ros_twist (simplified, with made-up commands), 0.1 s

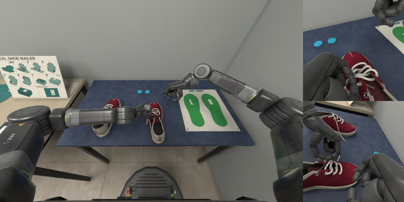R 492 -114 155, -27 14 -95, 47 88 0, 6, tips 18 32 106, 18 62 108, 6 44 74, -10 41 66, -21 39 59. L 441 0 77, -1 -51 -86, -100 1 0, 0, tips 18 -38 107, 20 -51 108, 6 -44 67, -10 -41 60, -22 -41 54. Base. Head 0 46. Camera 100 -1 601, 65 0 -76, 0 -100 0

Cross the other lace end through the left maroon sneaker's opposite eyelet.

right_twist: {linear: {x: 0.000, y: 0.000, z: 0.000}, angular: {x: 0.00, y: 0.00, z: 0.00}}
right_gripper: {position: 0.006}
right_thumb: {thumb_x: 0.000, thumb_y: 0.000, thumb_z: 0.000}
right_index: {index_x: 0.000, index_y: 0.000, index_z: 0.000}
right_middle: {middle_x: 0.000, middle_y: 0.000, middle_z: 0.000}
right_ring: {ring_x: 0.000, ring_y: 0.000, ring_z: 0.000}
right_little: {little_x: 0.000, little_y: 0.000, little_z: 0.000}
left_twist: {linear: {x: 0.000, y: 0.000, z: 0.000}, angular: {x: 0.00, y: 0.18, z: 0.04}}
left_gripper: {position: 0.000}
left_thumb: {thumb_x: 0.000, thumb_y: 0.000, thumb_z: 0.000}
left_index: {index_x: 0.000, index_y: 0.000, index_z: 0.000}
left_middle: {middle_x: 0.000, middle_y: 0.000, middle_z: 0.000}
left_ring: {ring_x: 0.000, ring_y: 0.000, ring_z: 0.000}
left_little: {little_x: 0.000, little_y: 0.000, little_z: 0.000}
cmd_vel: {linear: {x: 0.000, y: 0.000}, angular: {z: 0.00}}
head: {pan: 0.00, tilt: 0.00}
